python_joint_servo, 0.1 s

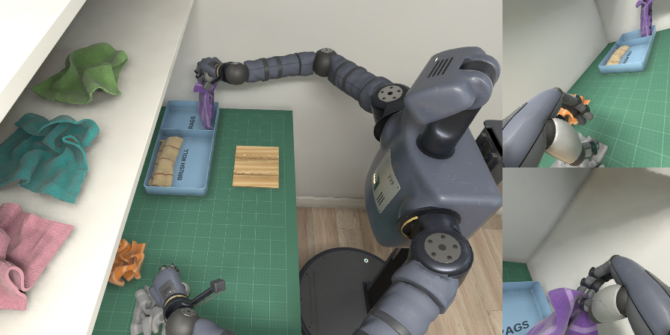R joints 66 63 -65 87 17 -70 77, 661 -539 1009, 34 -34 -88, 62 -62 48, 0, tips 15 42 123, 23 56 125, 5 55 124, -10 43 56, -22 42 51. L joints 76 51 -85 77 124 -42 -36, 628 202 928, -2 -35 -94, -69 68 -25, 29, tips 15 -25 124, 23 -69 125, 7 -70 125, -10 -40 66, -22 -39 59. Torso joints 677. Base. Camera 427 546 1840, 3 -63 -78, -100 -5 0
right.servo_j([1.155, 1.107, -1.133, 1.519, 0.296, -1.215, 1.338])
right.gripper.move(0.000)
right.move_thumb(0.015, 0.042, 0.123)
right.move_index(0.023, 0.056, 0.125)
right.move_middle(0.005, 0.055, 0.124)
right.move_ring(-0.010, 0.043, 0.056)
right.move_little(-0.022, 0.042, 0.051)
left.servo_j([1.324, 0.893, -1.479, 1.349, 2.161, -0.739, -0.635])
left.gripper.move(0.029)
left.move_thumb(0.015, -0.025, 0.124)
left.move_index(0.023, -0.069, 0.125)
left.move_middle(0.007, -0.070, 0.125)
left.move_ring(-0.010, -0.040, 0.066)
left.move_little(-0.022, -0.039, 0.059)
torso.move(0.677)
base.move(0.000, 0.000, 0.000)

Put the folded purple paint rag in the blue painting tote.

right.servo_j([1.149, 1.080, -1.136, 1.480, 0.272, -1.192, 1.346])
right.move_thumb(0.016, 0.050, 0.120)
right.move_index(0.022, 0.052, 0.123)
right.move_middle(0.005, 0.051, 0.122)
right.move_little(-0.021, 0.041, 0.051)
left.gripper.move(0.030)
left.move_ring(-0.010, -0.040, 0.067)
left.move_little(-0.021, -0.040, 0.059)
